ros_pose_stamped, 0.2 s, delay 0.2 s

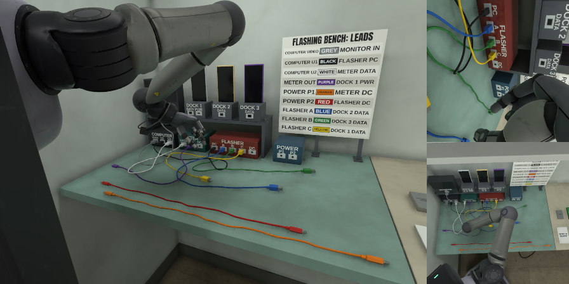R 353 -322 123, -46 -46 -76, 72 -70 -1, 15, tips 13 20 104, 12 58 105, 5 36 62, -8 34 55. Base. Camera -330 -268 362, 94 -13 -33, -16 -99 -5
pose: {position: {x: 0.3533, y: -0.3218, z: 0.1228}, orientation: {x: 0.865, y: 0.365, z: -0.318, w: 0.131}}
gripper: {position: 0.0147}
thumb: {thumb_x: 0.0129, thumb_y: 0.0201, thumb_z: 0.1043}
index: {index_x: 0.0125, index_y: 0.0584, index_z: 0.1054}
middle: {middle_x: 0.0053, middle_y: 0.0363, middle_z: 0.0621}
ring: {ring_x: -0.0081, ring_y: 0.0337, ring_z: 0.0551}
base: {forward: 0.0000, left: 0.0000, turn_left: 0.000}

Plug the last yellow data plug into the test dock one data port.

pose: {position: {x: 0.3535, y: -0.3229, z: 0.0961}, orientation: {x: 0.865, y: 0.365, z: -0.318, w: 0.131}}
gripper: {position: 0.0141}
thumb: {thumb_x: 0.0130, thumb_y: 0.0200, thumb_z: 0.1043}
index: {index_x: 0.0123, index_y: 0.0587, index_z: 0.1053}
middle: {middle_x: 0.0052, middle_y: 0.0364, middle_z: 0.0623}
ring: {ring_x: -0.0081, ring_y: 0.0336, ring_z: 0.0545}
base: {forward: -0.0001, left: 0.0001, turn_left: 0.000}
